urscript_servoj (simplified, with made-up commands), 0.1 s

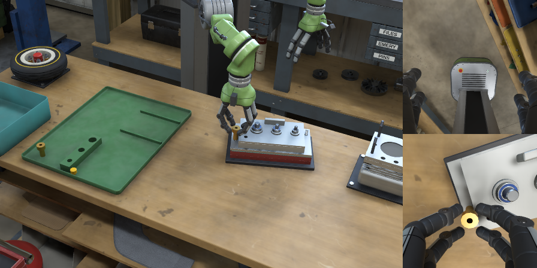R joints 22 27 19 58 134 129 76, 572 -395 97, 0 0 -100, 81 58 1, 16, tips 18 -16 146, 18 16 147, -18 16 146, -18 -16 146. L joints -26 -36 77 68 125 141 -118, 385 46 135, 0 0 -100, 0 -100 0, 126, tips 18 74 147, 18 -74 147, -18 -74 147, -18 74 147. Torso joints 791. Base. Camera 1544 -1163 984, -67 45 -60, 54 84 2
right: servoj([0.3838, 0.4713, 0.3245, 1.0042, 2.3360, 2.2533, 1.3282])
right: rq_move(222)
right: set_thumb([0.018, -0.016, 0.146])
right: set_index([0.018, 0.016, 0.147])
right: set_middle([-0.018, 0.016, 0.146])
right: set_ring([-0.018, -0.016, 0.146])
left: servoj([-0.4606, -0.6298, 1.3504, 1.1914, 2.1844, 2.4641, -2.0670])
left: rq_move(0)
left: set_thumb([0.018, 0.074, 0.147])
left: set_index([0.018, -0.074, 0.147])
left: set_middle([-0.018, -0.074, 0.147])
left: set_ring([-0.018, 0.074, 0.147])
set_torso([0.791])
set_base([0.000, 0.000, 0.0000])

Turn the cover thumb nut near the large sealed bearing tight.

right: servoj([0.3824, 0.4522, 0.3769, 0.9570, 2.3444, 2.2339, 0.8092])
set_base([0.000, 0.000, -0.0001])
